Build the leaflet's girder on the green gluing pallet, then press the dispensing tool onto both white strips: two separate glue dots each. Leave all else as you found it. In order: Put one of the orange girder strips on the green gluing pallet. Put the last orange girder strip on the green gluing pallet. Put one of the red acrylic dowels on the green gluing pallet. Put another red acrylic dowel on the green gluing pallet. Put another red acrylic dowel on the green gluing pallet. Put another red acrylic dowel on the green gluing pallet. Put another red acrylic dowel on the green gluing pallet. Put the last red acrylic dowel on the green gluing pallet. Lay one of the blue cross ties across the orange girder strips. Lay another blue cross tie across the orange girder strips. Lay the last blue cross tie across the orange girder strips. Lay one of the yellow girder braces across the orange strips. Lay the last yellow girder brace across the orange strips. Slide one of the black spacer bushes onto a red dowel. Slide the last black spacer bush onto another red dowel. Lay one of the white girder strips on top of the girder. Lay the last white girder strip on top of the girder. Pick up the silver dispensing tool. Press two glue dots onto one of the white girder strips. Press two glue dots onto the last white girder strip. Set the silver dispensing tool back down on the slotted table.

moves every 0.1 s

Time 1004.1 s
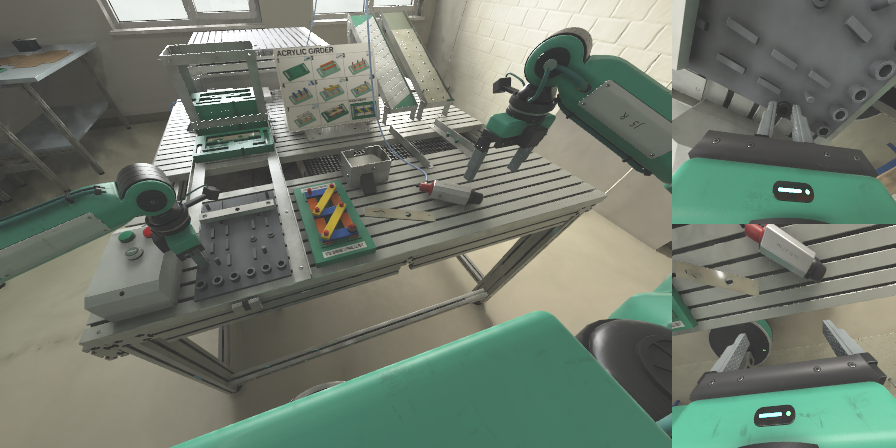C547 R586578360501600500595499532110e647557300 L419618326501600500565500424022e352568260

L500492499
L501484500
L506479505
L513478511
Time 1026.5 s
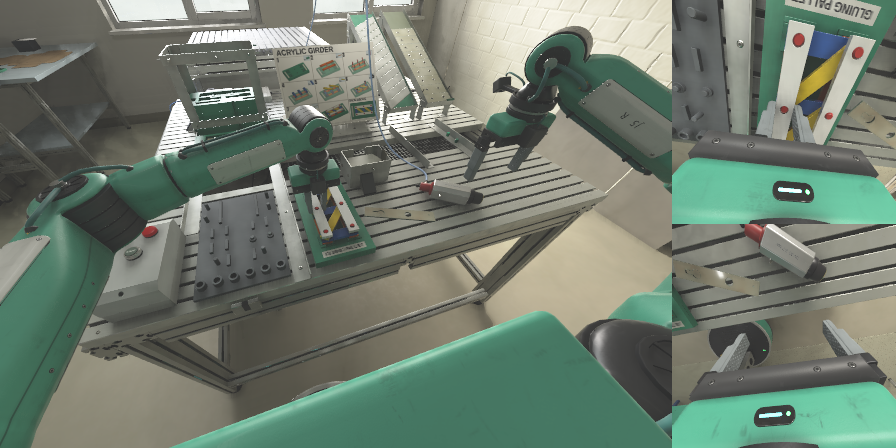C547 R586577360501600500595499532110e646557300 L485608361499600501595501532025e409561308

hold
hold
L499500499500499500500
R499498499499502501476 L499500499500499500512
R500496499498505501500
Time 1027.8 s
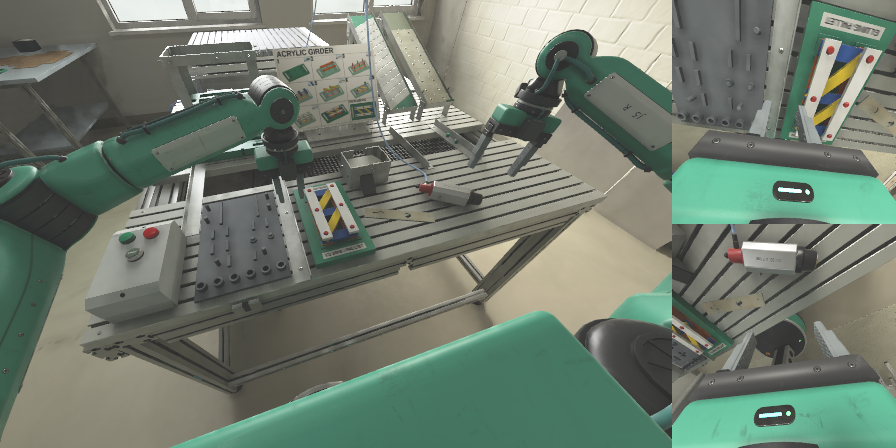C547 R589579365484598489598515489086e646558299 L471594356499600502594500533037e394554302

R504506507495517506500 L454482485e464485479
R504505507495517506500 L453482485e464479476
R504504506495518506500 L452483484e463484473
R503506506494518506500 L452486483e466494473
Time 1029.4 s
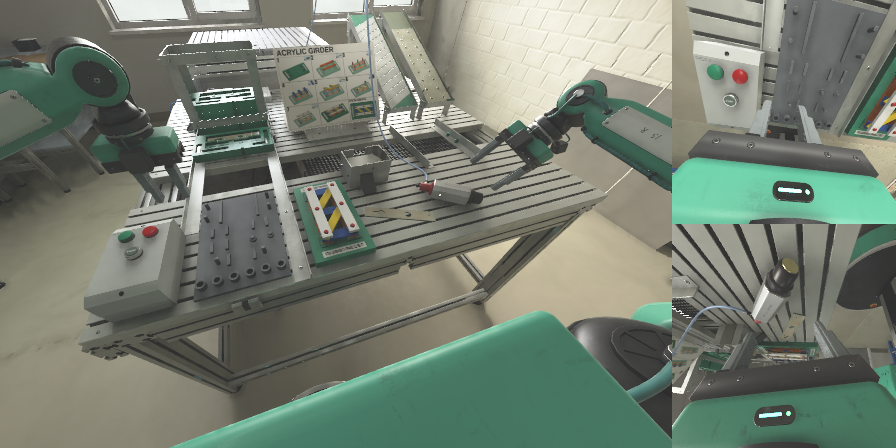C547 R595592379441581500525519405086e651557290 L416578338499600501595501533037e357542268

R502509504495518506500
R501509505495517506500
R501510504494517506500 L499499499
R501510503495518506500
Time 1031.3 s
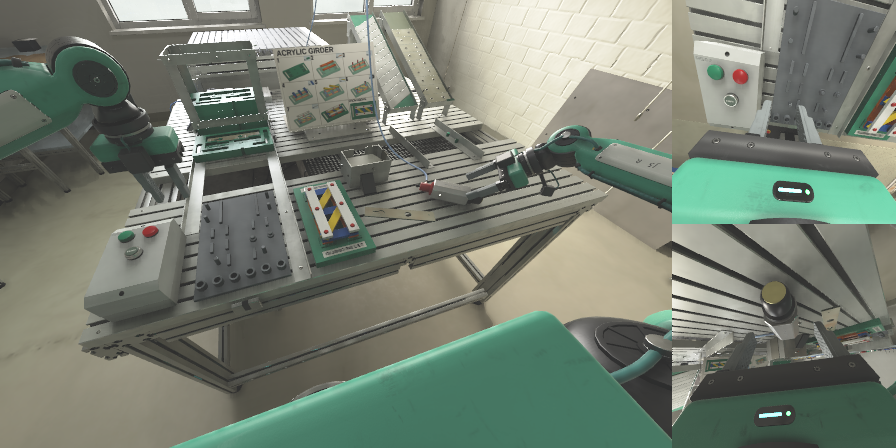C547 R592606385433571523467500406086e653554283 L416578338499600501595501533037e357542268

R478521507501500499500
R479521506
R482517505
R487511503500500500500
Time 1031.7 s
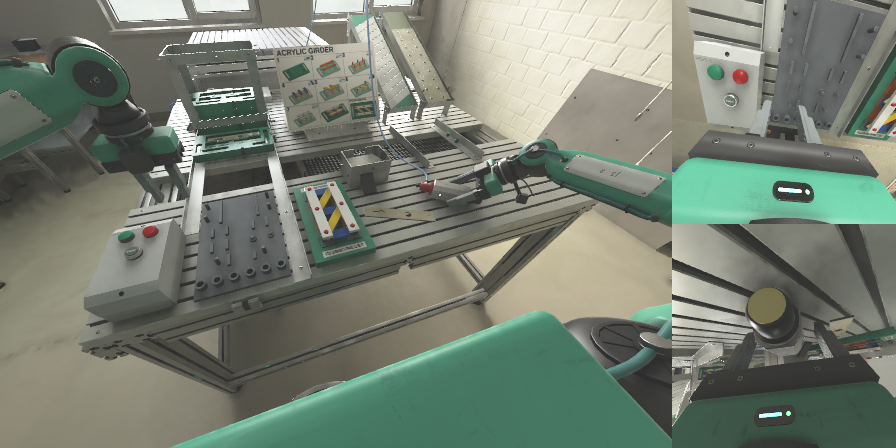C547 R583615388434571524467501406086e651558289 L416578338499600501595501533037e357542268

R493505501
R498501500
hold
hold
R500499499500500500460
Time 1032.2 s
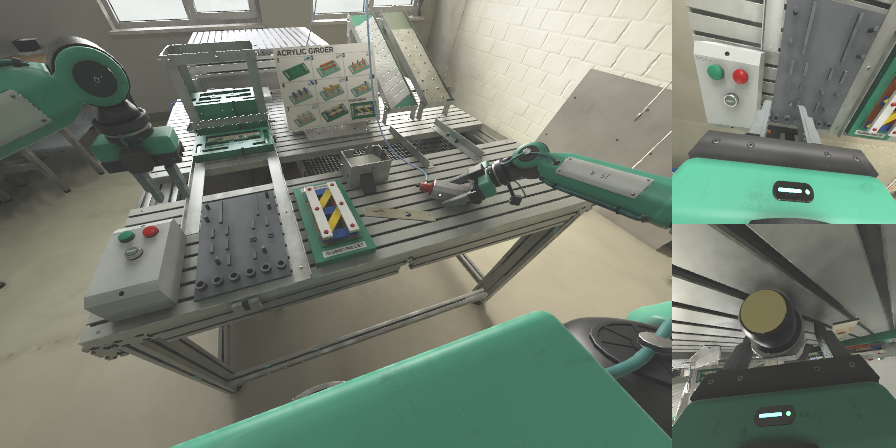C547 R582617388434571523467500406086e651559291 L416578338499600501595501533037e357542268

R499499499500500500460
R499499499500500500460
R499499499500500501460
R499499499500500501490
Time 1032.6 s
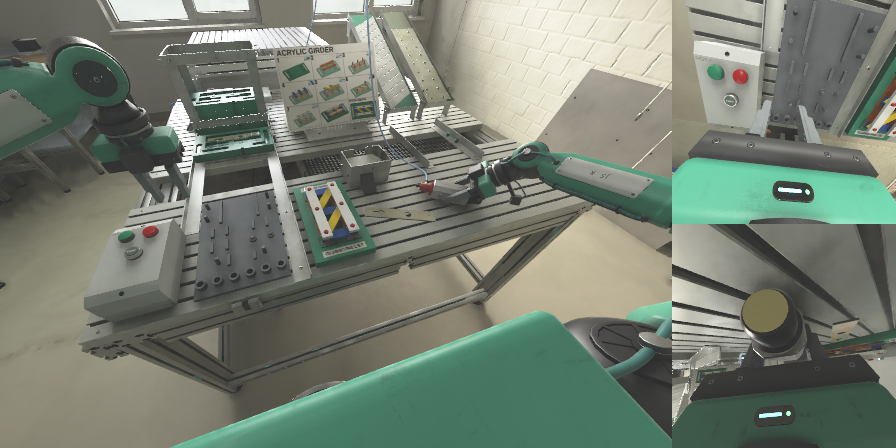C547 R582617388434571523467500406050e651559291 L416578338499600501595501533037e357542268

R499499499501500500490
R499498499501500500490
R499492499
R499485499
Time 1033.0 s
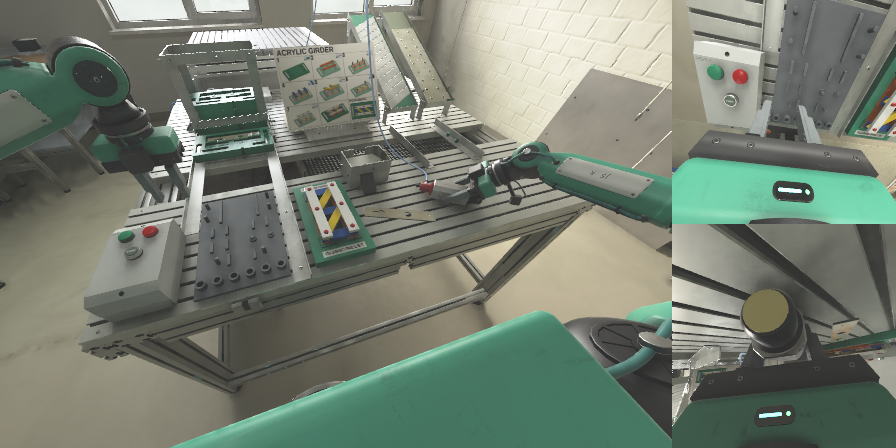C547 R581616388434571523467500406050e651559290 L416578338499600501595501533037e357542268

R499480498500499497500
R498479497500498494500
R491475495500497490500
R484472491499496485500
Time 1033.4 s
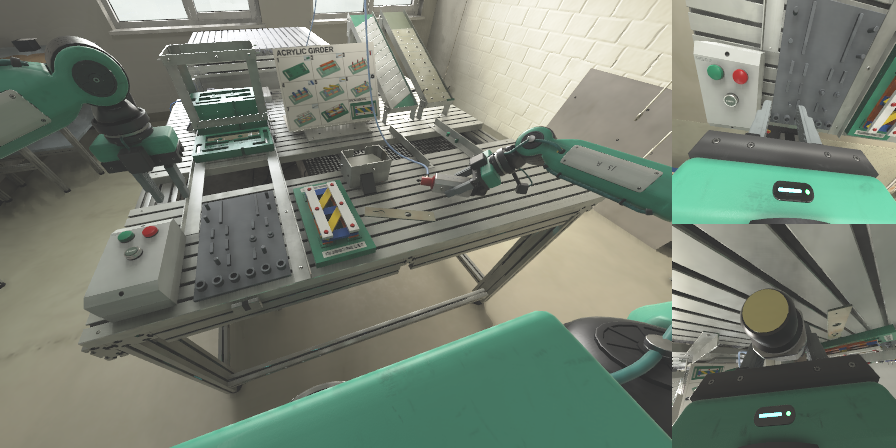C547 R580608387440577521470503405050e650558291 L416578338499600501595501533037e357542268

R477471489498495483500
R473473488498495482500
R470477487499495482500e485504531
R469479486499495482500
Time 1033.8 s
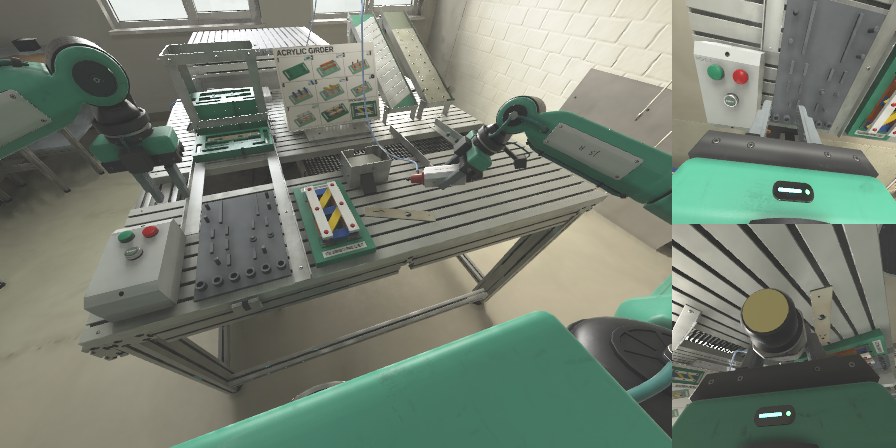C547 R570599382461591516478508403050e646561300 L416578338499600501595501533037e357542268

R468480485499495482500
R468482485498495482500
R468483485498495482500
R467483485499495482500
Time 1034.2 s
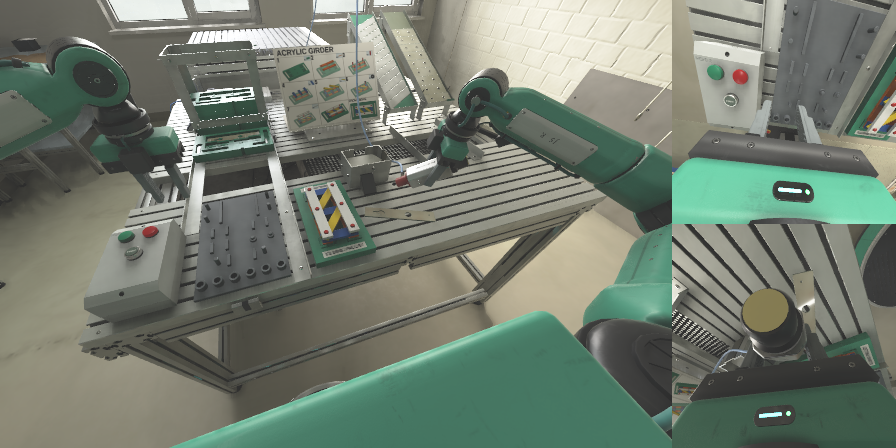C547 R557592377486598512488510401050e636562315 L416578338499600501595501533037e357542268

R466484485499495481500
R466485484498495481500e459487541
R465486484498495482500e458476537 Le501499501
R466486484498495482500e457470533
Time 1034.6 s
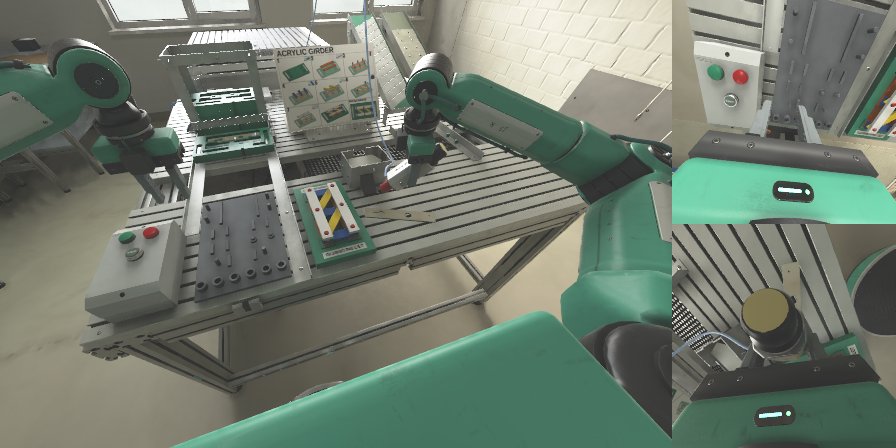C547 R543586370513599511498511401050e619557332 L416578338499600501595501533037e357542267

R466487484498495482500e453465530
R465487485498495482500e450454525
R465487485499495482500e446445519
R466487485499495482500e443443513
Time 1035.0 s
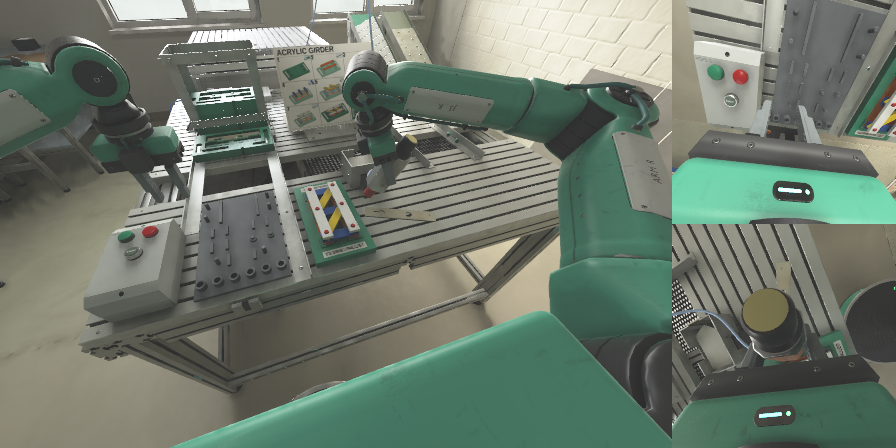C547 R529581364539592510508508401050e598537342 L416578338499600501595501533037e358542267

R467488485499495482500e439448508
R467490485498495482500e435452503
R468491486499496483500e434459498
R471493488499496485500e438467495
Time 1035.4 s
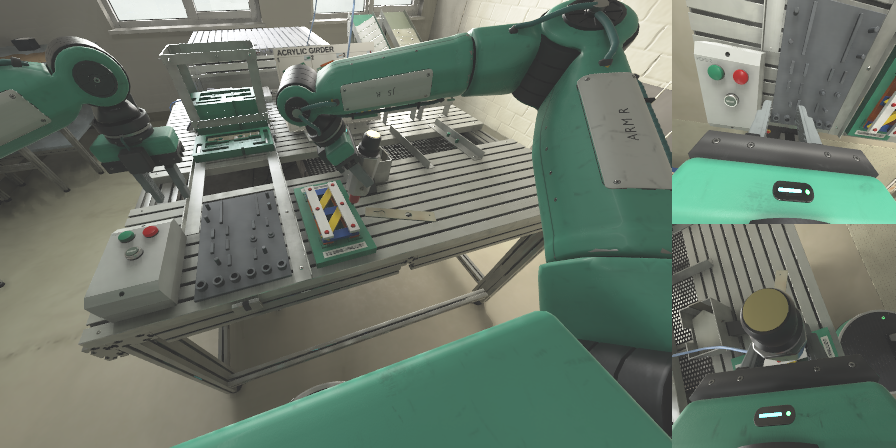C547 R515578358561578512516503401050e572516343 L417578338499600501595501533037e358542267

R480499491499497489500e454480495
R489503495500498494500e472491497
R496503497500499498500e487498499 L502499499
hold
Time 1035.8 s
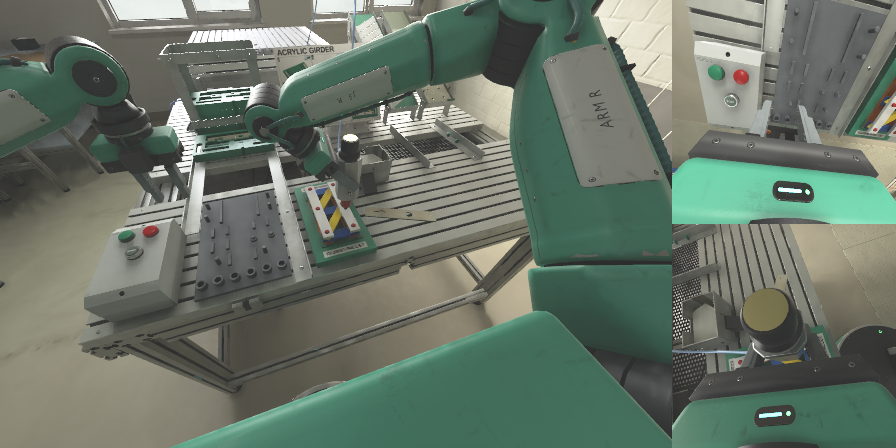C547 R509579356569571514520500402050e559510341 L417578338499600501595500533037e358542267

R501499499
hold
hold
hold
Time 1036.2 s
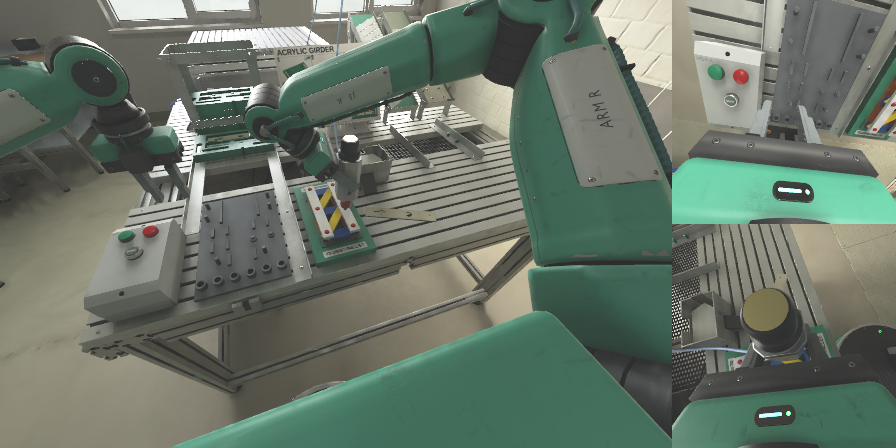C547 R509579356569571514520500402050e559510341 L417578338499600501595501533037e358542267

R501498499
R502498499
hold
hold
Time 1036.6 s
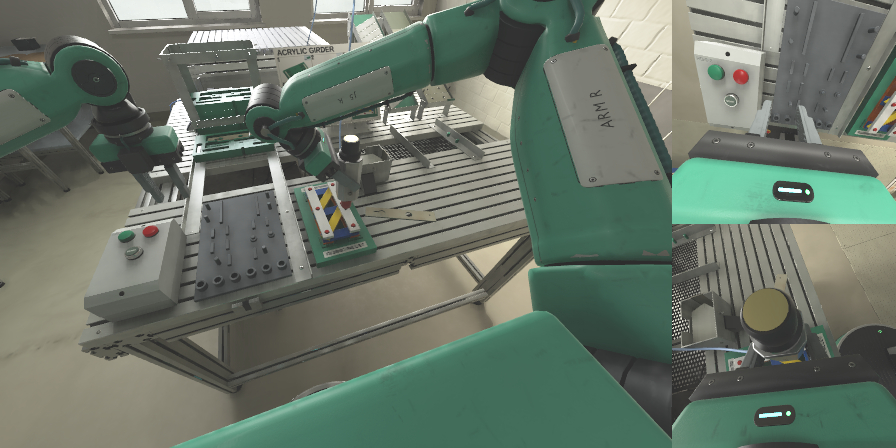C547 R509579356569571514520500402050e559510341 L417578338499600501595500533037e358542267

hold
hold
hold
hold
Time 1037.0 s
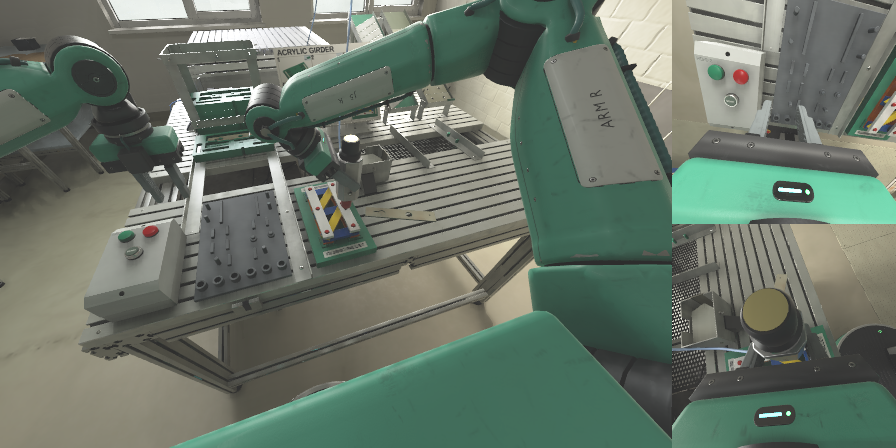C547 R509579356569571514520500402050e559510341 L417578338499600501595500533037e358542267

hold
hold
hold
hold
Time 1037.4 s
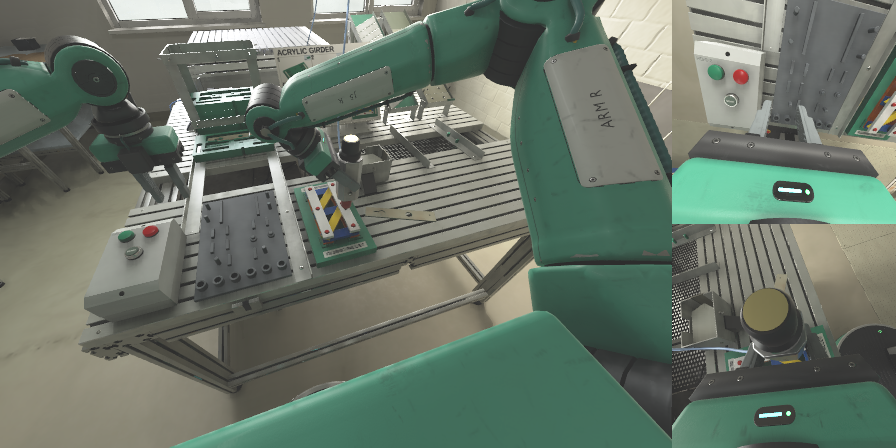C547 R509579356569571514520500402050e559510341 L417578338499600501595500533037e358542267

hold
hold
hold
hold
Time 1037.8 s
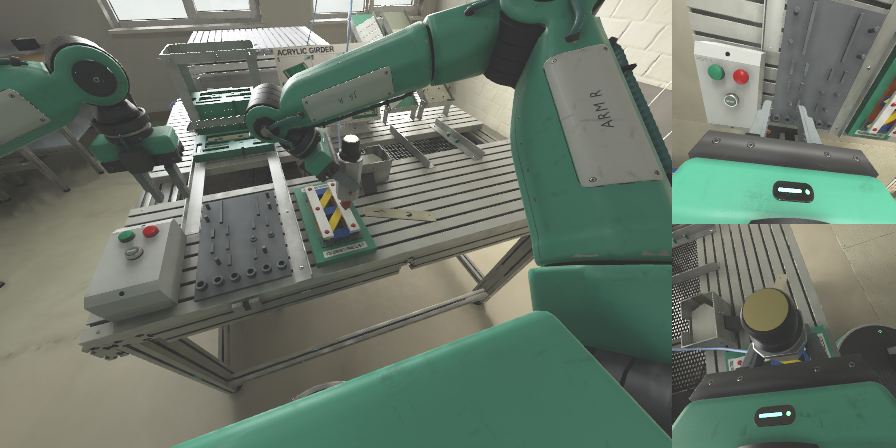C547 R509579356569571514520500402050e559510341 L417578338499600501595500533037e358542267

R501500499e496498499
R502502500e495495498
R503502500e495495497
R503503499e495495497
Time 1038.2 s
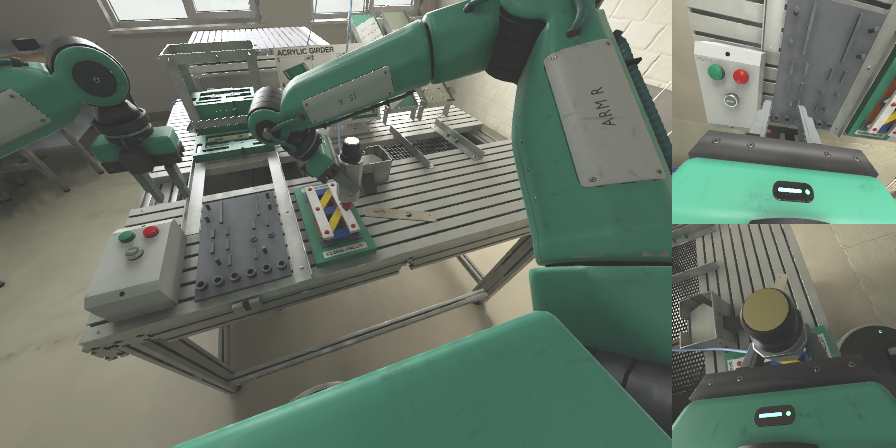C547 R510580356569571514519500402050e558508340 L417578338499600501595501533037e358542267

R502503499e494495497
R500502499e493494497
R500502499e492495497
R500502499e493496497
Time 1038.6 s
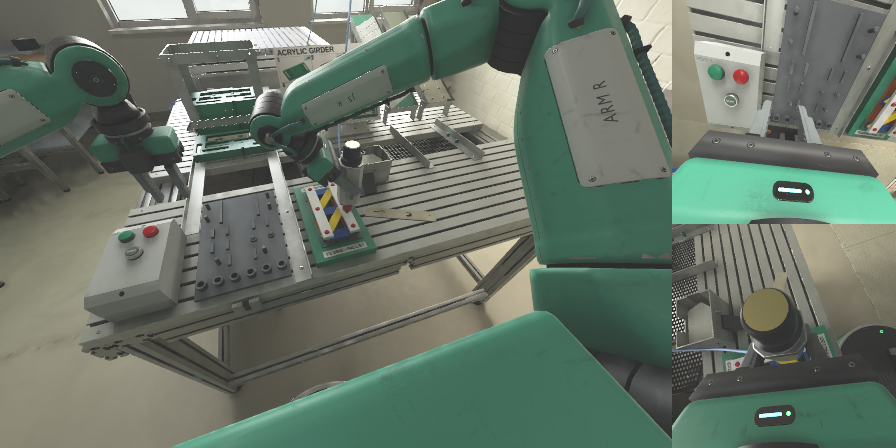C547 R510582356569571514519500402050e556506338 L417578338499600501595501533037e358542267

R501502499e494499499
R501502499
R501503499
R500503499
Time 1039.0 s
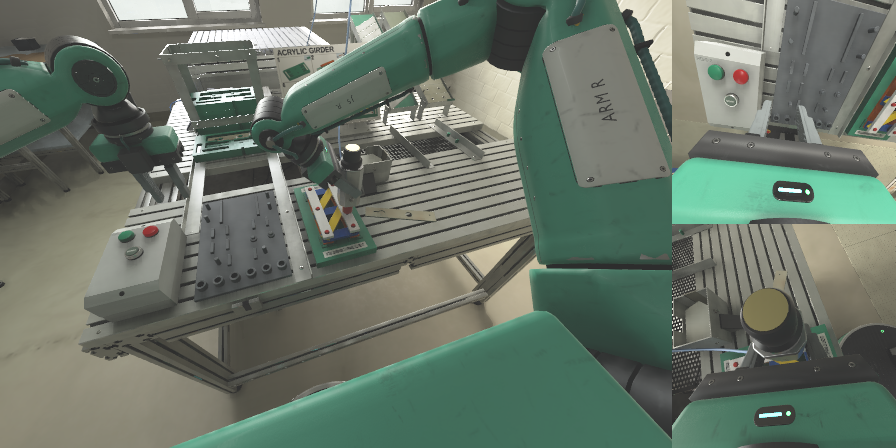C547 R510584356569571514519500402050e556505338 L417578338499600501595500533037e358542268

R500503499
R500498499
R501498499
hold
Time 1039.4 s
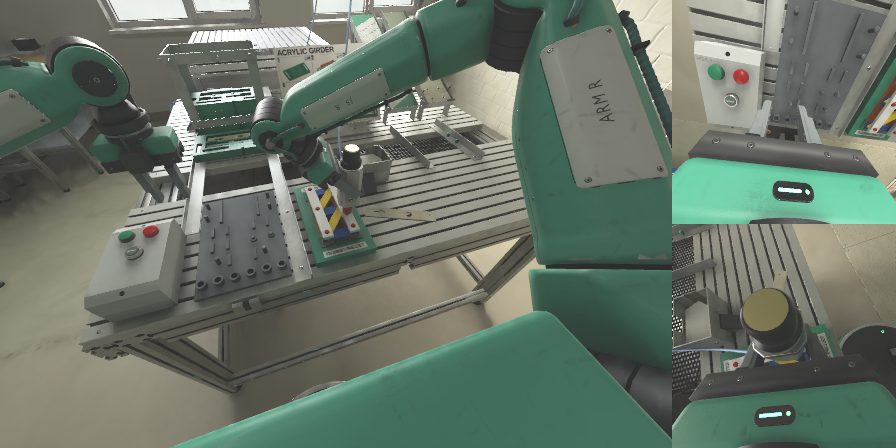C547 R510584356569571514519500402050e555505338 L417578338499600501595500533037e358542268

hold
hold
hold
R500493499
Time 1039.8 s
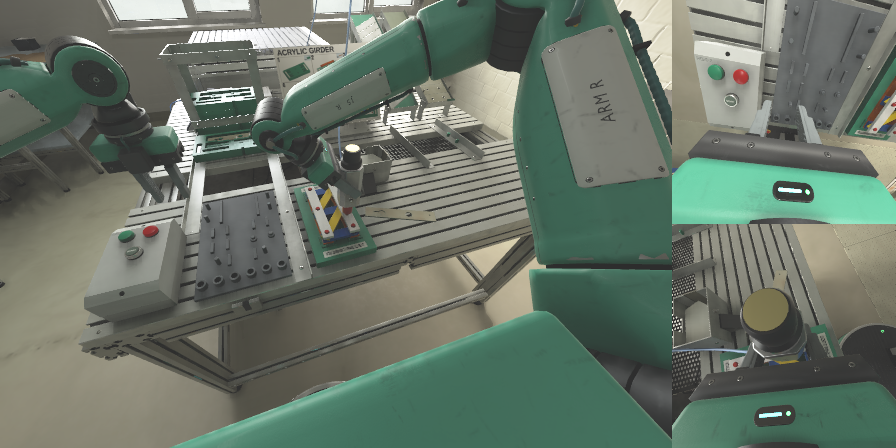C547 R510584356569571514519500402050e556505338 L417578338499600501595500533037e358542268

R500488501
R497486511
R493487522500500499500
R489492534
